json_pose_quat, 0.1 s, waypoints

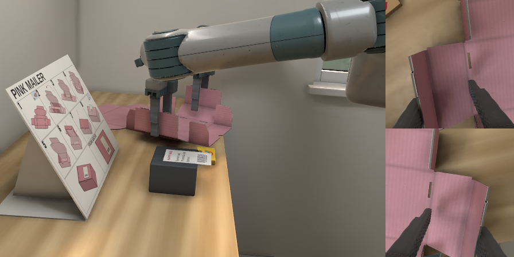R 662 -246 46, 0 4 -100, 5 -100 -4, 65. L 646 72 45, 0 -4 -100, 5 -100 4, 66. Base. Camera 37 1199 475, 38 -87 -31, -90 -43 8
{"right": {"position": [0.662, -0.246, 0.046], "rotation": [0.023, -0.999, -0.024, 0.000], "gripper": 0.065}, "left": {"position": [0.646, 0.072, 0.045], "rotation": [0.022, 0.999, 0.024, 0.000], "gripper": 0.066}, "base": [0.000, 0.000, 0.000]}

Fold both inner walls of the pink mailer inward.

{"right": {"position": [0.661, -0.214, 0.084], "rotation": [0.070, -0.997, -0.024, -0.001]}, "left": {"position": [0.648, 0.040, 0.084], "rotation": [0.071, 0.997, 0.024, 0.002], "gripper": 0.065}}
